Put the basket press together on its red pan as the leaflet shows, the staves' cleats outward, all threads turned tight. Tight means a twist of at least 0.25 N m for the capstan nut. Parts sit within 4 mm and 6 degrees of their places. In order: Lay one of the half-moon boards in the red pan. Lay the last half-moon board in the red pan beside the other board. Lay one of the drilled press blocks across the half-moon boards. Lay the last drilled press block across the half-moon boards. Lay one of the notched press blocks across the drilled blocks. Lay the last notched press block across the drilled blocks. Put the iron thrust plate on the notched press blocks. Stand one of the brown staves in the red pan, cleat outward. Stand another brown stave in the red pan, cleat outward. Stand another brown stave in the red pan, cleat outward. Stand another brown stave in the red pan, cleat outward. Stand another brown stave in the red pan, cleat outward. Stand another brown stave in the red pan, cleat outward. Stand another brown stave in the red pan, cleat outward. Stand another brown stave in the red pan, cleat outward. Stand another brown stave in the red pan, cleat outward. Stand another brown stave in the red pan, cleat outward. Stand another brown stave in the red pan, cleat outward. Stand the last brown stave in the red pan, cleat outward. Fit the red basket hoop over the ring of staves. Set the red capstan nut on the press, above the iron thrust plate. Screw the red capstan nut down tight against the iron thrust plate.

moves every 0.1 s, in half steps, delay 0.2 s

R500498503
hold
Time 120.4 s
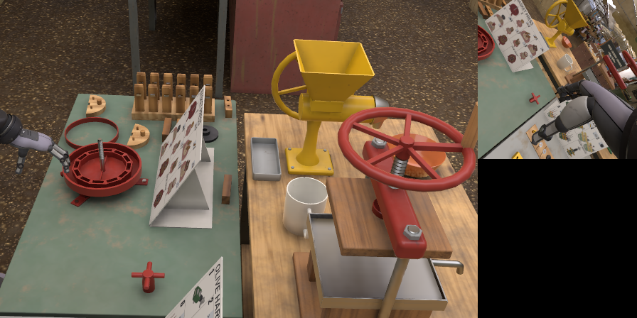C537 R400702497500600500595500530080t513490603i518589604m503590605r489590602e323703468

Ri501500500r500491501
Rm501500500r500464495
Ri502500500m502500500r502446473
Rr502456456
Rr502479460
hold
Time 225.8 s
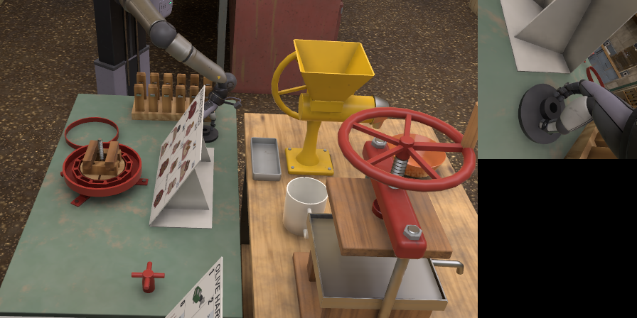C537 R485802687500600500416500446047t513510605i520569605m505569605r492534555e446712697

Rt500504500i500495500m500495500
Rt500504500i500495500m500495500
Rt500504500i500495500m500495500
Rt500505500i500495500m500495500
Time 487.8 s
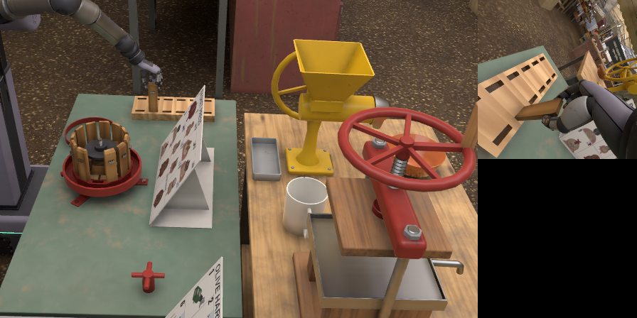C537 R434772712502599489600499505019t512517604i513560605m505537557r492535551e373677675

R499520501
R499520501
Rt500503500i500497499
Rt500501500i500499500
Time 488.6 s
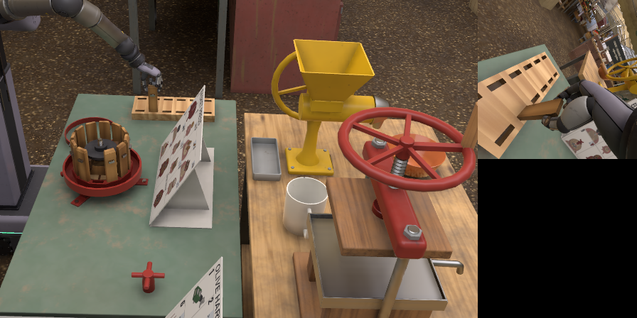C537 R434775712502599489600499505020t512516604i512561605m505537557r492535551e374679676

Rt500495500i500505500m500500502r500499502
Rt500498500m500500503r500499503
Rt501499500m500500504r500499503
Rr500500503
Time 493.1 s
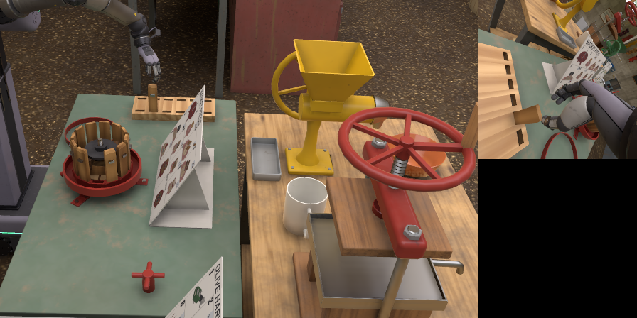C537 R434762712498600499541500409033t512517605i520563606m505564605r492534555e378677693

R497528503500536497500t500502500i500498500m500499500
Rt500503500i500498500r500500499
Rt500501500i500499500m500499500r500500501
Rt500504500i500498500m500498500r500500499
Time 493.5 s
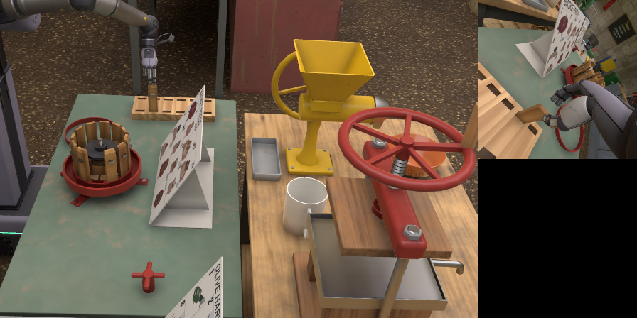C537 R434766713500600500505500400025t513521604i520558605m505560605r492534555e381684697

Rt500499500i500501500r500500501
hold
Ri500501500
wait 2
R497512500t500502500i500499500m500499500
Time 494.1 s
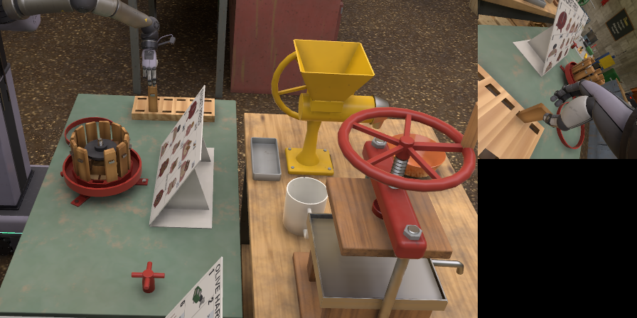C537 R434767713500600500504500400024t512521604i520558605m505557605r492534556e381684698

R497528500t501506499i500497499m500498499r500500498
R496540501499500499500t500501500i500499500m499500500r500500499
R497542503t500504500i500498500m500498500
R497530503t500500501m500498501r500500501
Rt500502500i500499500m500499500
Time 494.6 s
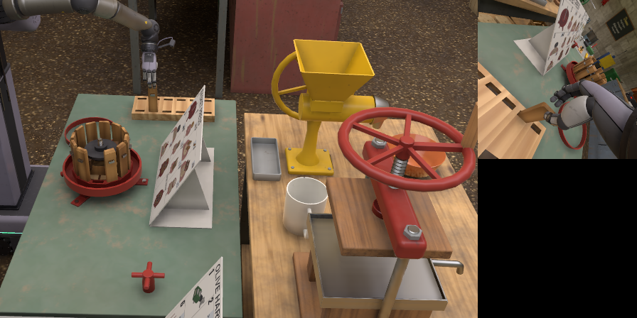C537 R433771713500600500504500400019t513524604i520556605m505556605r492534554e381687699

Rt500506498i500497499m500497499r500500498
Rt500502500i500499500m500499500r500500501
Rt500505499i500498500m500497500r500500499
Rt500501501i500497501m500496501r500500501
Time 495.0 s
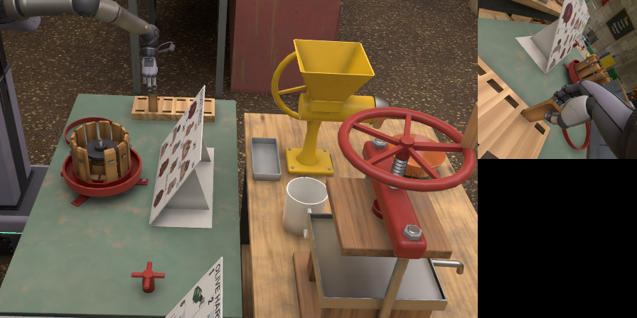C537 R433774713500600500504500400013t513528604i520554605m505554605r492534554e382689699

Rt500502500r500500501
Rt500497501i500496500m500501500
Ri500494499
Ri500496500
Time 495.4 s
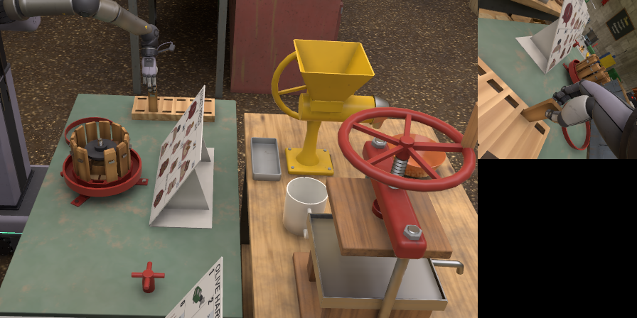C537 R433774713500600500504500400010t513529604i520551606m505551606r492534555e382688699

Rt500506498i500499499m500496499r500500499
Rt501511497i499499499m500494499r500500497
Rt501510497
Rt501507498i499497499
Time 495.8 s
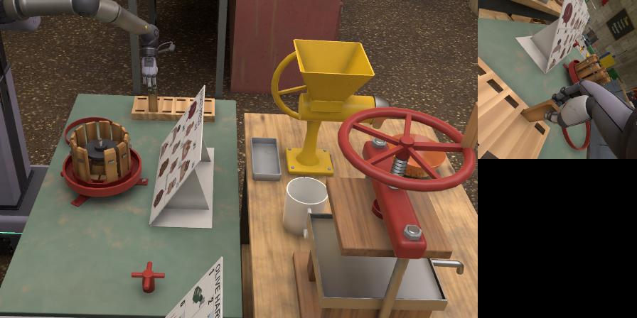C537 R433774713500600500504500400010t513528604i520549605m505551605r492534555e382689699

Rr500500498
Rr500500498
Rr500500498
hold
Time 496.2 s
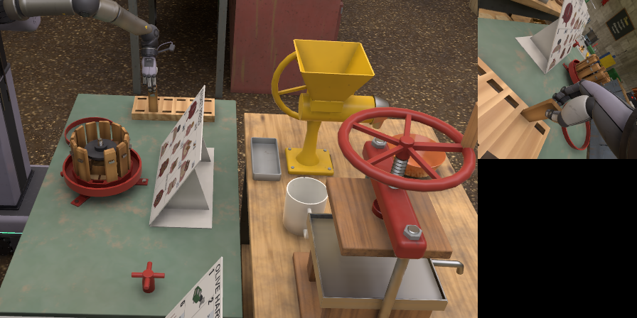C537 R433774713500600500504500400008t513529604i520550605m505550605r492534551e382689699

R499494501r500501498
R499486501
R499478501
R499470501
R496454501t500506498m500497498r500501499e495474486
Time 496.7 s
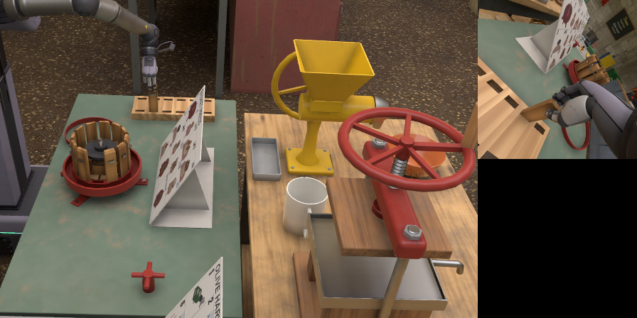C537 R433773713501600500504500400008t513529604i520550605m505550605r492535549e381687699

R497434503e490462480
R495416491
R490406474
R484406447
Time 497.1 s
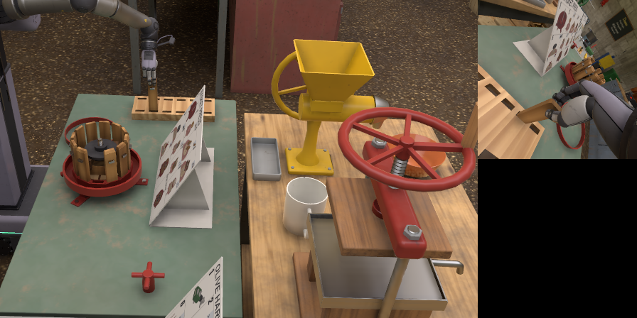C537 R433764712501600500504500400008t513529604i520550605m505550605r492536548e380682697

R477410418
R471418397e452440409
R467426384e444448400
R464432378500502500500e438458400
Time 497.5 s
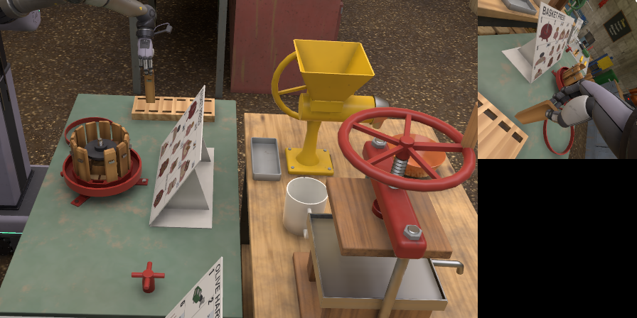C537 R430749701501600500504500400008t513529604i520550605m506550605r492536548e374670686

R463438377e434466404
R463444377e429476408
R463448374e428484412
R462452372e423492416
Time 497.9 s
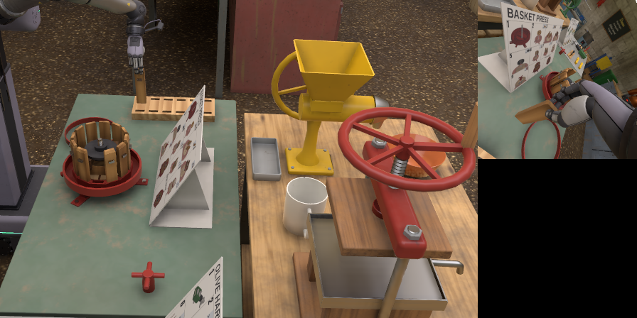C537 R425740683501600500504500400008t513529604i520550605m506550605r492536548e366665673

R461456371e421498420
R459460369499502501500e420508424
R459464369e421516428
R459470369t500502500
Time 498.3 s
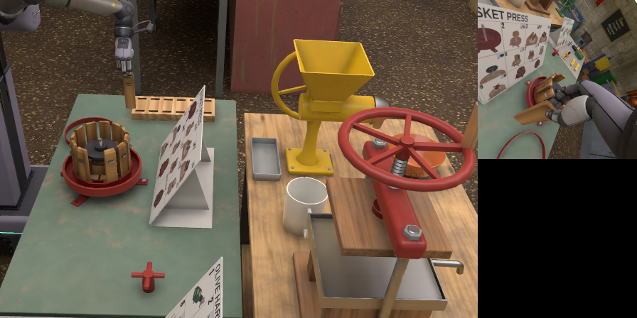C537 R419731659501600500504500400002t513533603i519548605m505548604r492536548e350663656

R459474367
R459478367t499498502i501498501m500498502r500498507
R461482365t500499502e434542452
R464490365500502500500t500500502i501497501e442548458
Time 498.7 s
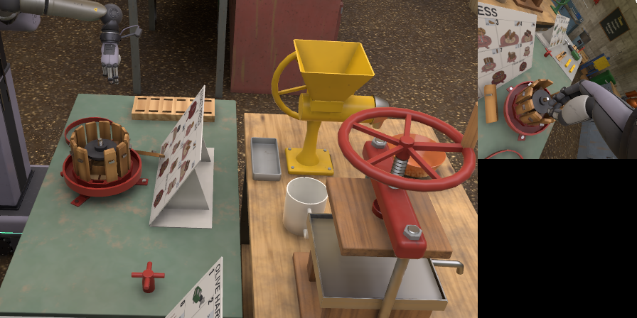C537 R412727637501600500503500400000t513534603i519547605m505547604r492535550e337667646

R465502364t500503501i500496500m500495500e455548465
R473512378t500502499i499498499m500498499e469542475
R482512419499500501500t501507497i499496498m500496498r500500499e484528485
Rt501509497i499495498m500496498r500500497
